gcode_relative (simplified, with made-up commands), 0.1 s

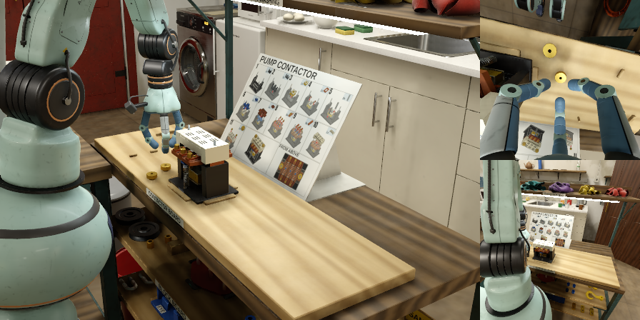R 288 166 95, 0 -1 -100, 30 95 -1, 31, tips 0 -25 146, 20 12 145, -19 11 146. Base. Camera -238 -1069 589, 48 79 -37, 86 -52 0

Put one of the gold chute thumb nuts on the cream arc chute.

G91 G1 X0.2 Y-0.2 Z-6.1 A0.0 B0.0 C0.0 S36.2
